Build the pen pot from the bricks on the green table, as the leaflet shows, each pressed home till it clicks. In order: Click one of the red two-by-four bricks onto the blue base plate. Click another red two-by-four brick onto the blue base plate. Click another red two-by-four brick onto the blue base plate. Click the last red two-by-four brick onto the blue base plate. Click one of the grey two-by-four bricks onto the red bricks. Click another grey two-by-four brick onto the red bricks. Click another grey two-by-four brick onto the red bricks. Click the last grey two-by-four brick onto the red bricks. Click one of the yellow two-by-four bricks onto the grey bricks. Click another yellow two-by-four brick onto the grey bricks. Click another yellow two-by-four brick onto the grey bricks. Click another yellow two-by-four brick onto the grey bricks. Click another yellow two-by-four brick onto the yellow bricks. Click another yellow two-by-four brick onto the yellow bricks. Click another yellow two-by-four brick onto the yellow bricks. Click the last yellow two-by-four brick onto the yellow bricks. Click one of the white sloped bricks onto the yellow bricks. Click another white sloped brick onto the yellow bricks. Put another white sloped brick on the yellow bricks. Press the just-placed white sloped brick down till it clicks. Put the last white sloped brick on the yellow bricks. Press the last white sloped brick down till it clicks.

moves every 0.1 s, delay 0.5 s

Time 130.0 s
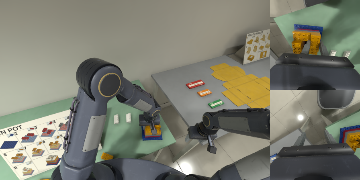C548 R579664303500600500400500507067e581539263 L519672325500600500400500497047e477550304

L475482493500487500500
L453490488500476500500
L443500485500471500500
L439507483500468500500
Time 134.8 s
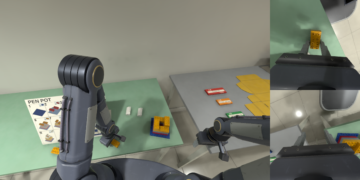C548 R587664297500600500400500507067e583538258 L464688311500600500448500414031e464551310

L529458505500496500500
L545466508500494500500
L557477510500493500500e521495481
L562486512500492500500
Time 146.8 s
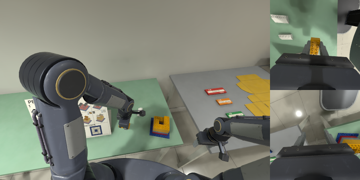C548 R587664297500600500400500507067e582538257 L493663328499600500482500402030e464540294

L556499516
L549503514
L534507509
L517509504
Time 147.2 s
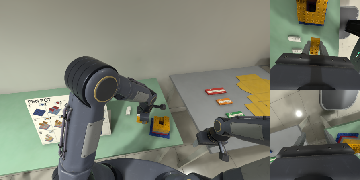C548 R587664297500600500400500507067e582538257 L520661336499600500482500402030e480547298

L505506502
hold
hold
hold
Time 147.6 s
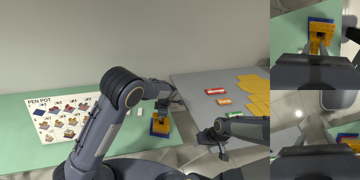C548 R587664297500600500400500507067e582538257 L541663341499600500481500402030e493557301

hold
hold
hold
L498499500
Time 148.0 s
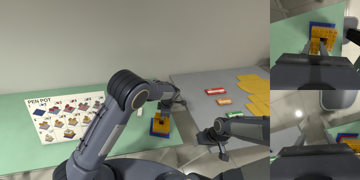C548 R587664297500600500400500507067e582538257 L543664342500600500481500402030e494558302

hold
L498499499
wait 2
L496501501498499491500
L494504503497499483500
L495506502498499487500
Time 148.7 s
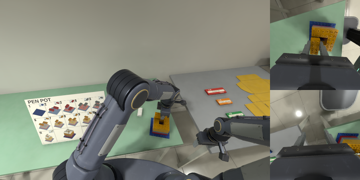C548 R587664297500600500400500507067e582538257 L542664342500600500481500402030e494558302

L498508500499500495500
L501508497
L501507497
L500506498
L499506498
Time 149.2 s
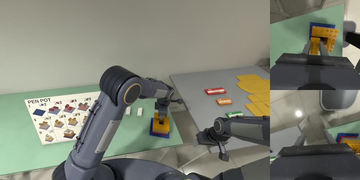C548 R587664297500600500400500507067e582538257 L541666343515599497483500402030e486557307

L498508498
L497510498500500499500
L494512498499500498500
L492513498499499498500e492505511
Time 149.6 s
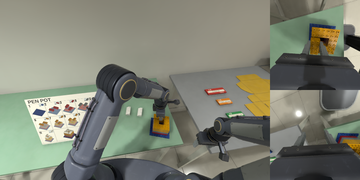C548 R587664297500600500400500507067e582538257 L542669342516599497482500402030e487558308

L491513498499499498500e492505511
L491513498498500498500e495505509
L492512497498500498500e496506508
L494509497
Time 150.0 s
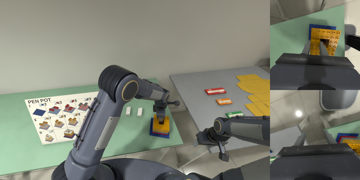C548 R587664297500600500400500507067e582538258 L542671342517598498482501402031e487559309

L497504498
L501498499499500502500
L501496499
hold
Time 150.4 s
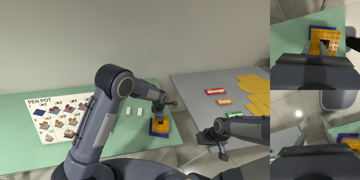C548 R587665297500600500400500507067e582538258 L541672343522597497482501402030e483559312

hold
hold
L499498499500500500536
hold
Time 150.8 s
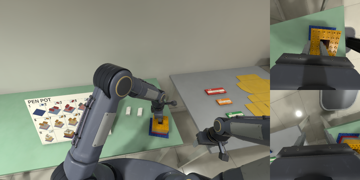C548 R587664297500600500400500507067e582538257 L541672342521598496482500402030e484559311

L499498499
L499497499
L499497499
L499495499500500501500
L498489500501500506500
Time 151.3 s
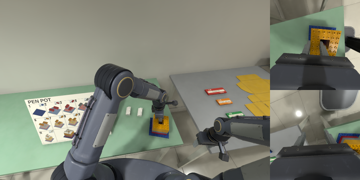C548 R587664297500600500400500507067e582538257 L541671342521598496482500402030e484559311

L494483501502500510500
L478484508502499509500
L460490517501498505500
L448500523501498503500
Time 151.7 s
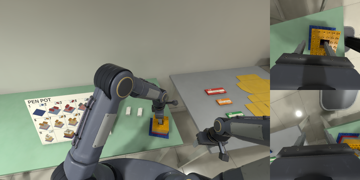C548 R587664297500600500400500507067e582538257 L541670342521598496482500402066e484558310

L445509523501498503500
L444513523500497503500
L445513522500497503500
L446514522501498503500e477506516
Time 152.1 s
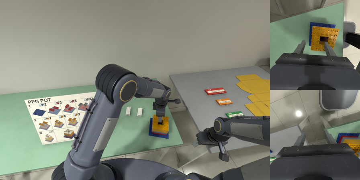C548 R587664297500600500400500507067e582538257 L535665345509600498483500401066e483555306

L448515522501498503500e478509517
L453520520500498503500
L462524516500498502500
L477521509501499501500
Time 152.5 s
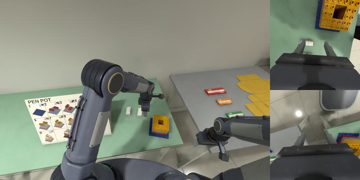C548 R587664297500600500400500507067e582538257 L512668355505600499487500401066e474555312

L489516503
L497508500
hold
hold
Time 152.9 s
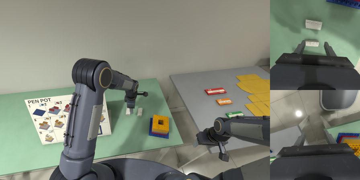C548 R587664297500600500400500507067e583538257 L491676365501600499490500401066e466560319

hold
hold
hold
L500500499
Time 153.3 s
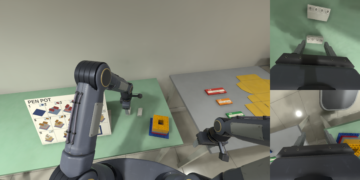C548 R587664297500600500400500507067e582538257 L487682366500600500491500400066e466562322

hold
hold
L500499499
hold
hold
L500500499500500500526
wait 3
L500502499
L500505499
L499510500
